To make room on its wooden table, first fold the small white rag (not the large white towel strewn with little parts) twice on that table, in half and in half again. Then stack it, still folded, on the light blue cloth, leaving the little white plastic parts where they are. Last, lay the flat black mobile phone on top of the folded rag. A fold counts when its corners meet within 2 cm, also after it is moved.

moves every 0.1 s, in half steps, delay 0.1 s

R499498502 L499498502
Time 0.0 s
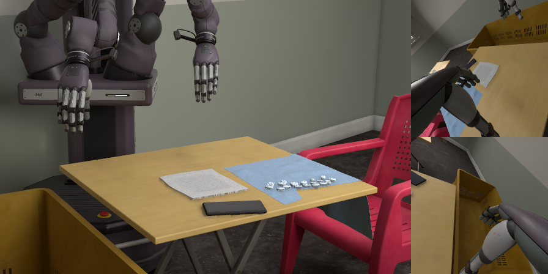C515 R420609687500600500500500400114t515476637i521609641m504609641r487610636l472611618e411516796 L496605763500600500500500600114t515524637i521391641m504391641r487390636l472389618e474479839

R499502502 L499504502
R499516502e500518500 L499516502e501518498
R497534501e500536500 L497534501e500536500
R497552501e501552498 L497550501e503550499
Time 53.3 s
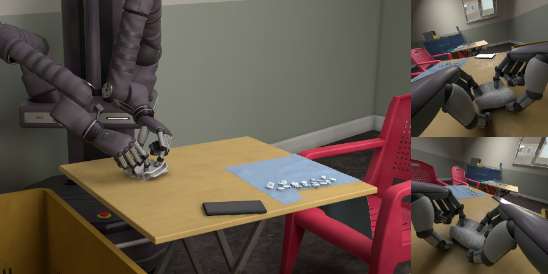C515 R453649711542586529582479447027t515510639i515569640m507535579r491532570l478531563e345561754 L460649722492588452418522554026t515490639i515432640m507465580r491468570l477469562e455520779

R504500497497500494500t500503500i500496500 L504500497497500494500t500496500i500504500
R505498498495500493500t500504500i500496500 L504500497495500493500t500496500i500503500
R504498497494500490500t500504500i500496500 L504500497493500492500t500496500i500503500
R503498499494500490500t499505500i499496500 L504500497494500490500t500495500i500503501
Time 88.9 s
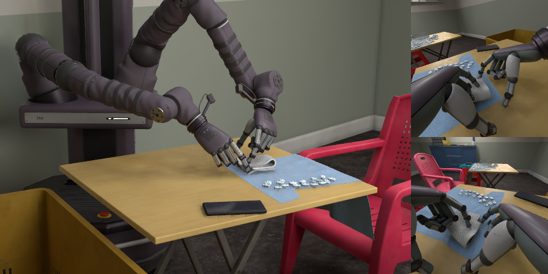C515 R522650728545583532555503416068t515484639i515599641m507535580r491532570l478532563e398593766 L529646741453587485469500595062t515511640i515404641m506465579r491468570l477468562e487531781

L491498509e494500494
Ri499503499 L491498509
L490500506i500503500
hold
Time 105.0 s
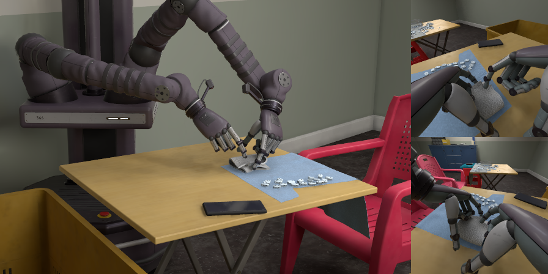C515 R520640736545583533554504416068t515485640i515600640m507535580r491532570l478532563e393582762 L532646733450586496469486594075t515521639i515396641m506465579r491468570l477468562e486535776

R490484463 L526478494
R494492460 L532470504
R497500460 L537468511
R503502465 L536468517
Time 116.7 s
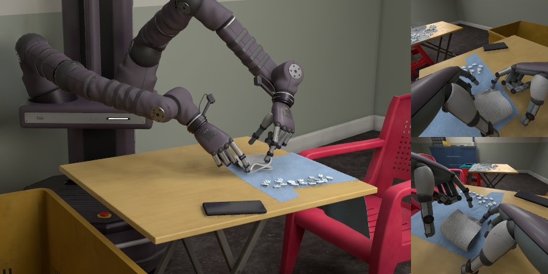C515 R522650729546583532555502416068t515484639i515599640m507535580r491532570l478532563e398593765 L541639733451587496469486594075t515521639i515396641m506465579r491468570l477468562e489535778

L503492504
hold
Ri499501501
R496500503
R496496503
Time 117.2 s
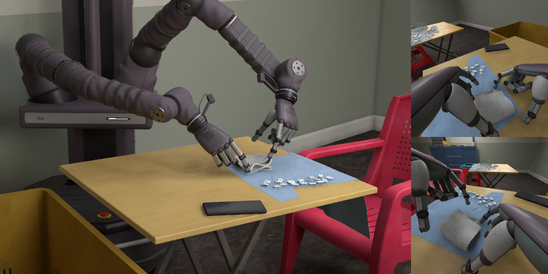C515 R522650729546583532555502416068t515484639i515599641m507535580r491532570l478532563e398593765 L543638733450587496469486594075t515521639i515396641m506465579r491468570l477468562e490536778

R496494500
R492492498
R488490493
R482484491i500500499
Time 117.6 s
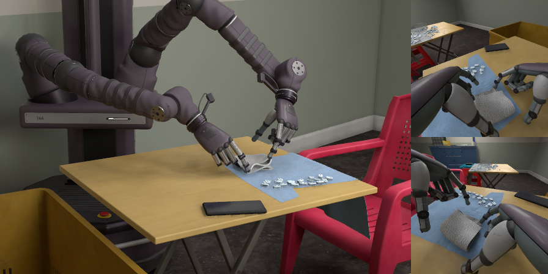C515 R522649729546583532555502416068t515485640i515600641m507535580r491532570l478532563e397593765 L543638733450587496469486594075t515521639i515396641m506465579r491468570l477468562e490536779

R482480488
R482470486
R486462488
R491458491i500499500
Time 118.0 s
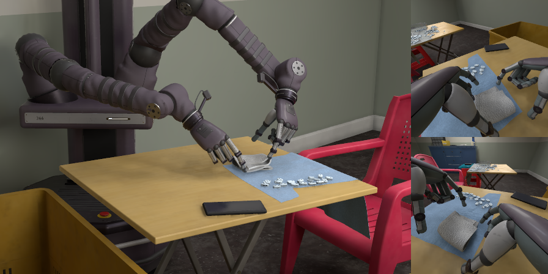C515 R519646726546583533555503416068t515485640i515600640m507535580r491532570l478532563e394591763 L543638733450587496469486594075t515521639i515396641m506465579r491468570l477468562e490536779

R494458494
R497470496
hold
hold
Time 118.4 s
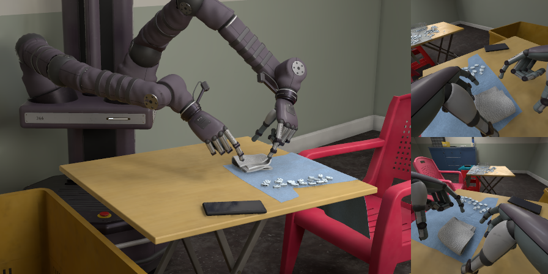C515 R518639725546583533555503416067t515485640i515599640m507535580r491532570l478532563e393588762 L543638733450587496469486594075t515521639i515396641m506465579r491468570l477468562e490536779

hold
R509504514 L489496512
R520510522 L476494523
R527518530 L466494534
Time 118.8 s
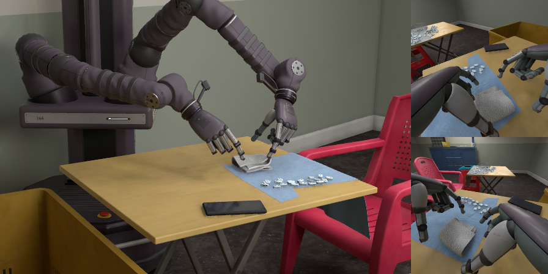C515 R519640725545583533555503416067t515485640i515599640m507535580r491532570l478532563e394588763 L542638734450587496469486594075t515521639i515396641m506465579r491468570l477468562e490535779

R525522525 L464498537
R517526518 L468504535
R510524512 L473514529502500501500
R503524506 L482520520
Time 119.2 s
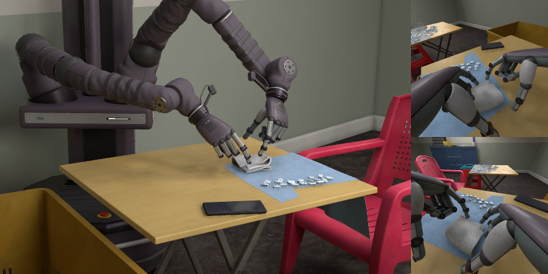C515 R523644730545583533555503416067t515485640i515599640m507535580r491532570l478532563e398590765 L536638740451587496469487594075t515521639i515396641m506465579r491468570l477468562e487530781

R499522502 L489524512
R497520501 L494524506
R497518501 L496522503
R497512501 L499520502
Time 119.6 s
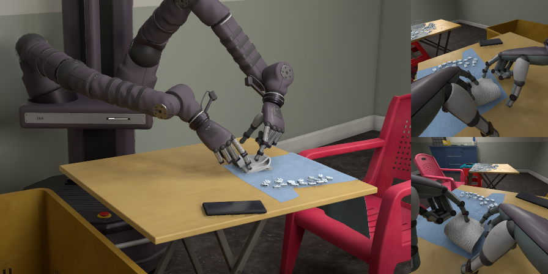C515 R524648730546583533555503416067t515485640i515599640m507535580r491532570l478532563e399592766 L534643742450587497469486594075t515521639i515396641m506465579r491468570l477468562e487531781

Ri500501500 L500518500
R496504503501500503500
hold
hold
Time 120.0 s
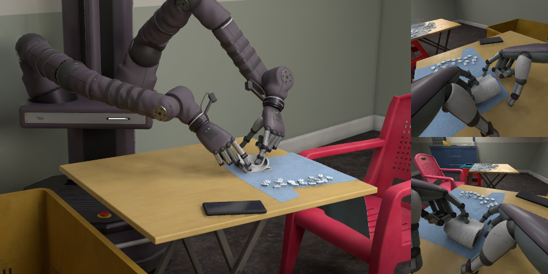C515 R524649730546583532555503416067t515485640i516598640m507535580r491532570l478532563e399593766 L534645742450587496469486594075t515521639i515396641m506465579r491468570l477468562e489533780

hold
Ri498502500 L499500502i499498499
hold
L503500504
L506500506
R499504502i498502500 L509500505
L512500504i498498500
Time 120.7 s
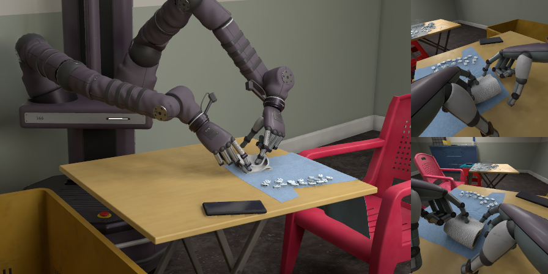C515 R524649730546583532555503416067t515484639i516599641m507535580r491532570l478532563e399593766 L535646743450587496470487594075t515521639i516396640m506465579r491468570l477468562e489533780

L513500505
L513500505i497499500
Ri497502500 L513500505
L513500505i497500500
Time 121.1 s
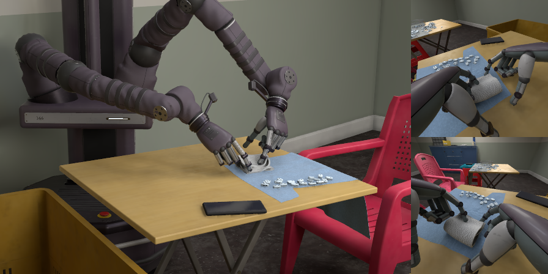C515 R524649730546583532555502416068t515484639i516599641m507535580r491532570l478532563e399593767 L537646743450587496470487594076t515521639i516395640m506465579r491468570l477468562e490534780

L513500505
L509500505i496500500
L507500504
Ri498503500 Li496501500
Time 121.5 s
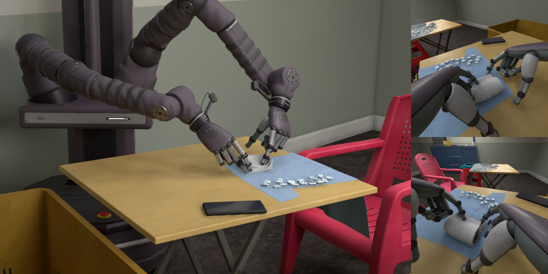C515 R524649730546583532555502416068t515484639i515599641m507535580r491532570l478532563e399593766 L539646743450587496470487595076t515521639i516394641m506465579r491468570l477468562e491535780

R495498502
R495494502 L503500504
R495488497 L501496503e497504494
R496484495 L501492503i497501500
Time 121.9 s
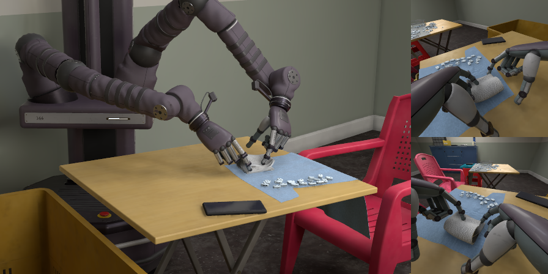C515 R524649730545583532555503416068t515484639i515601641m507535580r491532570l478532563e399593766 L539646743450587496470487595075t515521639i515395641m506465579r491468570l477468562e492536780

R499478493i499500499 L497486501
R499474493i500499500 L497482501
R496470491i502498500 L499474502
R490466488 L501466503i500501500
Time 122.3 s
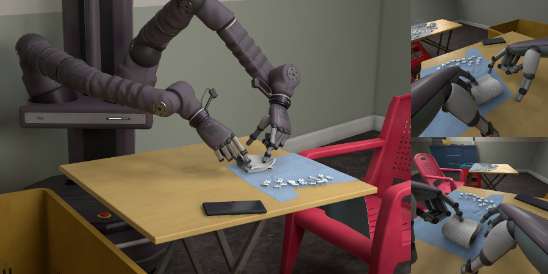C515 R523645728545583533555504416068t515485640i513601640m507535580r491532570l478532563e400591767 L539643743450587497470486594075t515521639i512396641m506465579r491468570l477468562e491534780

R484466487 L504460505i502500500
R480470487 L509460509
R474478489 L516464513i502499500
R473484490 L519468515
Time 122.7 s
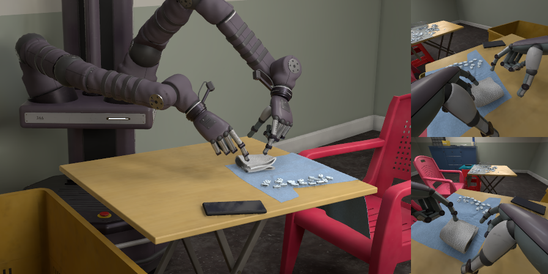C515 R521640726545583533555504416068t515485640i515600641m507535580r491532570l478532563e398589765 L540637744450587497469486594075t515521639i514396641m506465579r491468570l477468562e490531782

R480488494 L515480510
hold
L501496503
hold
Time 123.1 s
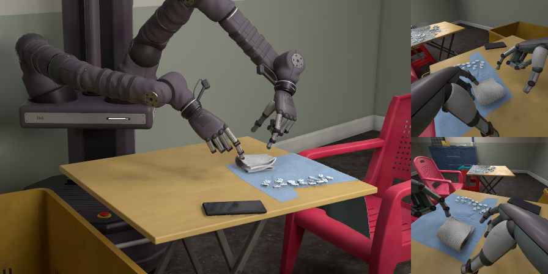C515 R518638724545583533555504416068t515485640i515600641m507535580r491532570l478532563e394587763 L543634746450587497469486594075t515521639i515395641m506465579r491468570l477468562e490530784

hold
hold
L497498501
R501496503
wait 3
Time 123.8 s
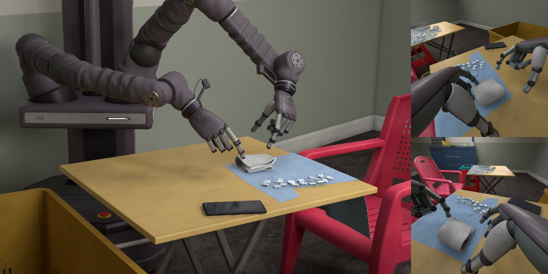C515 R518638725545583533555504416068t515485640i515600641m507535580r491532570l478532563e394587763 L543634746450587497469486594075t515521639i515395641m506465579r491468570l477468562e490530784

hold
Li501499500m500500505r500500501
Lt500501499i503498500m499496523r500502514l500503507
Lt500503499i505496500m498465551r498489542l498502533
Lt500504499i505496500m498439552r496445561l494471558
Lm499435531r497430546l493433550
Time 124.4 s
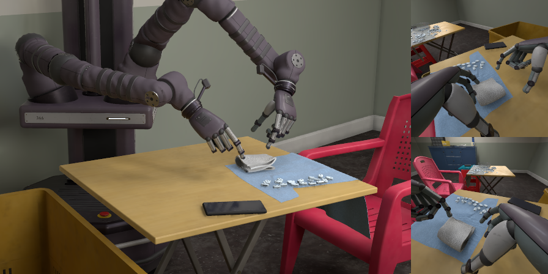C515 R518638725545583533555504416068t515485640i515600641m507535580r491532570l478532563e394587763 L543634746450587497469486594088t515523638i519392641m505446623r490464603l476473587e490530784

Ll496430521
Lm500483500r501477501l500457497
Lr500486499l502484494
Ll501491495
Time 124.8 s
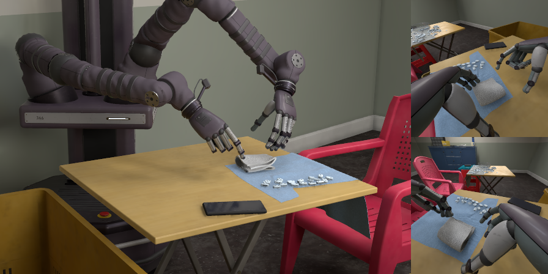C515 R518638725545583533555504416068t515485640i515600641m507535580r491532570l478532563e394587763 L543634746450587497469486594114t515525637i521391641m504392641r488398636l471398623e490530784

Ll500492496
Ll500492496e512494516
Le519488528
R490490497 L497492489499500497500t500489502i500509500m500509500r500510500l500505500e518480534
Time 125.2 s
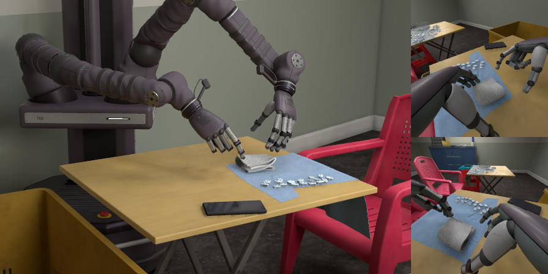C515 R518638725545583533555504416068t515485640i515600641m507535580r491532570l478532563e394587763 L543634746450587497469486594114t515524637i521391641m504391641r488390636l472392620e491529785

R470472484 L493482458498502490500t500491503i500502500m500501500r500506500l500502501e500480521
R444454473 L487470423497506485500t500494502i500501500m500502500r500502500l500503501
R423444470e423462466 L484462398497508480500t500497500i500504500m500505500r500505500l500504500
R411444480498502504500 L481462388498508478500i500504500m500505500r500505500
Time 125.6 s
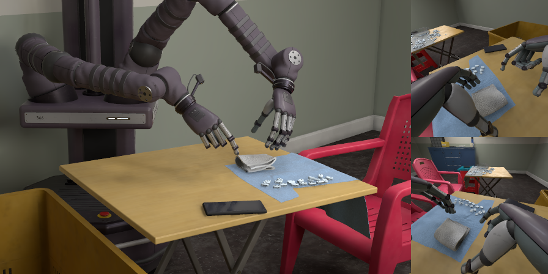C515 R512633721545583533554503416068t515485640i515600641m507535580r491532570l478532563e389585760 L542631737455589497471488595106t515515640i521394641m504395641r488396636l472395621e491525789

R404450492494510511500 L479466387498508478500i500504500m500505500r500505500
R401458504491516518500 L474476384497506480500i500499500m500500499
R397464511489518521500 L469488384497506480500t500495501i500503500m500502500
R393468513489518521500 L465498384497506480500t500501500i500504500m500502500
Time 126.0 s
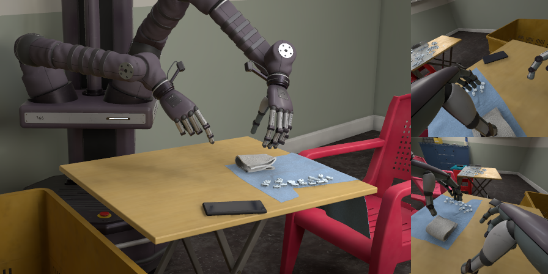C515 R497626719542586528550503413068t515485640i515600641m507535580r491532570l478532563e373572755 L539626718466594498474492596099t515513639i521399641m504400640r488401636l472399621e485525784

R392470515489516521500 L461504386496506482500t500501500
R394470516490516519500 L461508386498506483500
R398470516490514519500 L459508385497506485500t500501500
R405472513491514518500 L459510385497506485500
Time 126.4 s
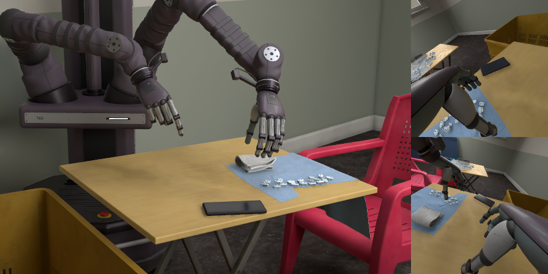C515 R475620721533593515538502408068t515485640i515600641m507535580r491532570l478532563e359554757 L533627694477597498477496597096t515513640i521403641m504402640r488402636l472399621e479531776

R418476513492512516500 L459510385497506485500
R438480510493510512500 L461510386498504483500
R467488507 L461510386496504482500
L463510387496506482500
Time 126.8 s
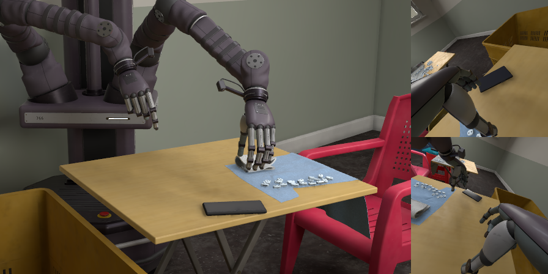C515 R461616722526596508531500405068t515485640i515600641m507535580r491532570l478532563e351542761 L526630673487599498481499598096t515514640i521403641m504402640r488402636l472399621e474541767

R497498501 L465514388496506482500
R499498502 L466524398497506485500
L474538421498504487500
L499496502500500500500
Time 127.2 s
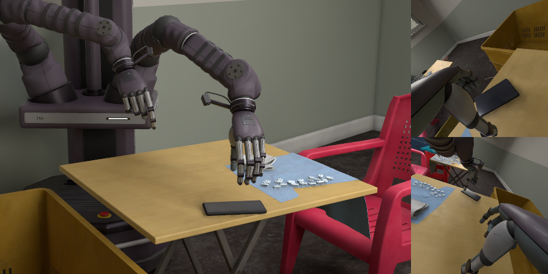C515 R460616722525597508531500405068t515485640i515600641m507535580r491532570l478532563e350541762 L520634653497600497485502599096t515514640i521403641m504402640r488402636l472399621e472558759

R499498502
hold
L498498508
hold
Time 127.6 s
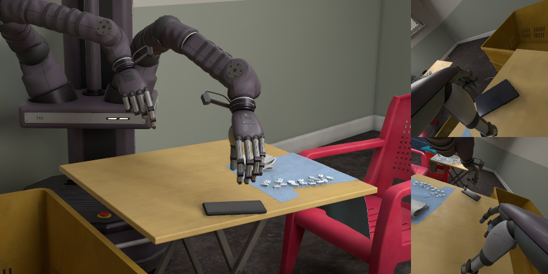C515 R460616723525597508531500405068t515485640i515600641m507535580r491532570l478532563e350541762 L521632654496600497484502599096t515514640i521403641m504402640r488402636l472399621e472558759

hold
R479498505500502500500 L499496502
R449498511
R419498516500504500500
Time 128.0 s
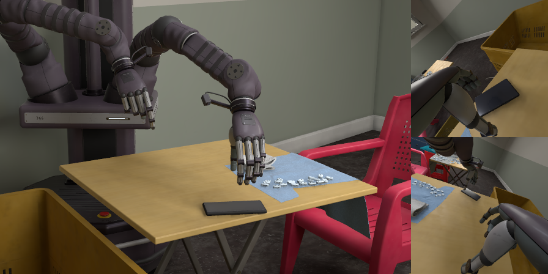C515 R458616723525597508530500405068t515485640i515600641m507535580r491532570l478532563e349541762 L521633654496600497484502599096t515514640i521403641m504402640r488402636l472399621e472558759

R401498520500506500500
R394498520500506500500 L497504496
R391498521500506500500 L497516489499502497500
R392498519500506500500 L494530481498504495500
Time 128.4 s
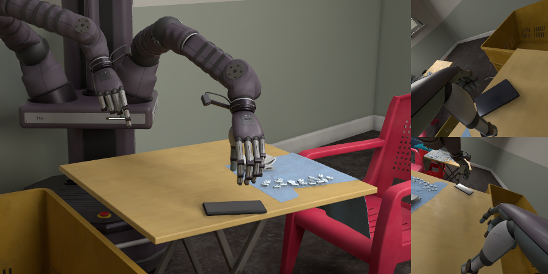C515 R440616726525596507527500404068t515485640i515600641m507535580r491532570l478532563e336535767 L521633654496600497484502599096t515514640i521403641m504402640r488402636l472399621e472558758

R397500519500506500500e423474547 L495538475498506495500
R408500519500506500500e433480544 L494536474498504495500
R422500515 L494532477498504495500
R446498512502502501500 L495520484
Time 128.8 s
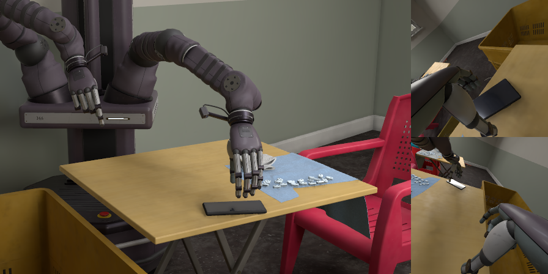C515 R424616729526596505524499403068t515485640i515600641m507535580r491532570l478532563e322529776 L520639650499600497487503599096t515514640i521403641m504402640r488402636l472399621e474567757

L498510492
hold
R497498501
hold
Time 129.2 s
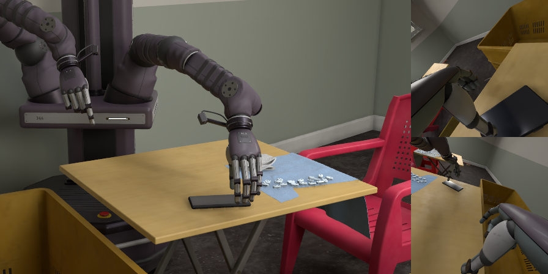C515 R418616730526596506523500403068t515485640i515600641m507535580r491532570l478532563e317527780 L520642647500600497488503599096t515514640i521403641m504402640r488402636l472399621e476573757

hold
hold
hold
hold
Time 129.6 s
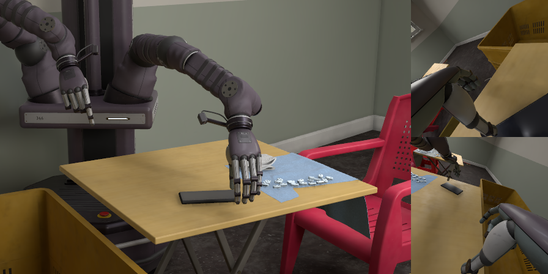C515 R417616730526596506523500403068t515485640i515600641m507535580r491532570l478532563e317527780 L520642647500600497488503599096t515514640i521403641m504402640r488402636l472399621e476573757

L501496503
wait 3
L483496518t500495500i500504500m500505500r500505500l500505500
L467498537500498500500
L448498554502498501500t500496500i500504500m500505500r500505500l500504500
